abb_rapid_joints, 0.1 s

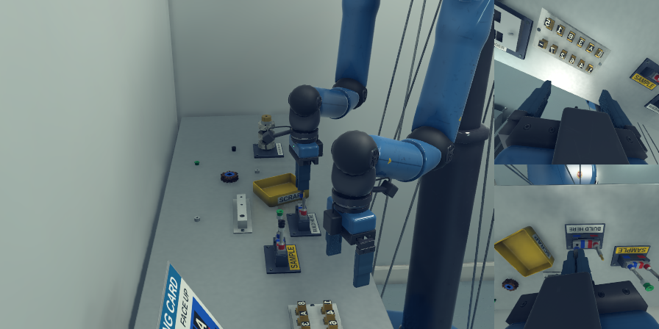R joints -41 3 106 0 -109 -132, 359 24 110, 0 0 -100, 13 99 0, 7. L joints 29 13 101 0 -114 -29, 451 420 149, 0 0 -100, 0 -100 0, 94. Torso joints 841. Base. Camera 886 1144 735, -29 -86 -42, -94 33 -2
T_ROB_R: MoveAbsJ [-40.8,2.8,106.2,-0.2,-108.9,-131.8], vmax, fine, tool0;
T_ROB_R: g_MoveTo 7.0;
T_ROB_L: MoveAbsJ [28.9,12.9,100.6,0.0,-113.5,-28.9], vmax, fine, tool0;
T_ROB_L: g_MoveTo 94.0;
Set_torso [840.7];
Set_base [0.0,0.0,0.0];

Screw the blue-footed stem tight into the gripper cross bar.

T_ROB_R: MoveAbsJ [-40.7,2.7,104.0,-0.2,-106.5,-131.8], vmax, fine, tool0;
T_ROB_R: g_MoveTo 0.0;
Set_base [-0.1,0.0,0.0];
